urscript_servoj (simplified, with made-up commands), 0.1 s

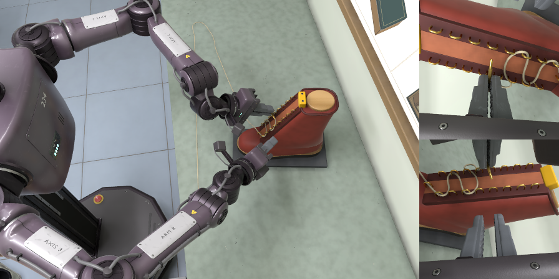R joints 92 35 -118 88 9 -3 27, 674 16 195, 61 73 -31, 49 -4 87, 12. L joints 83 29 -87 91 -65 -61 63, 678 122 200, 82 21 -53, -50 -17 -85, 3. Torso joints 713. Base. Camera 565 -500 1103, -5 51 -86, 100 -3 -8
right: servoj([1.6056, 0.6067, -2.0579, 1.5375, 0.1538, -0.0461, 0.4662])
right: rq_move(227)
left: servoj([1.4550, 0.5006, -1.5163, 1.5842, -1.1386, -1.0697, 1.0994])
left: rq_move(248)
set_torso([0.713])
set_base([0.000, 0.000, 0.0000])

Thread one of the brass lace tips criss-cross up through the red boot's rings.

right: servoj([1.6049, 0.6042, -2.0569, 1.5358, 0.1529, -0.0470, 0.4669])
left: servoj([1.4566, 0.4976, -1.5219, 1.5755, -1.1251, -1.0657, 1.0897])
left: rq_move(254)
